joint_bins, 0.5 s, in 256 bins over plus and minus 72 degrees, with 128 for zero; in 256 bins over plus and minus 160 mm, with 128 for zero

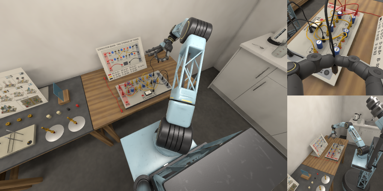R joints 43 58 15 63 18 107 -55, 671 -285 176, -34 76 -56, 91 41 0, 0, tips 0 -13 158, 30 125 157, 0 7 161, -30 121 160. Torso joints 510. Base. Camera 4 173 789, 51 -24 -83, -43 -90 0

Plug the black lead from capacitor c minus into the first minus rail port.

130 143 129 123 133 132 130 0 128 128 128 128 128 128 128 128 128 128 128 128 128 128 128 128
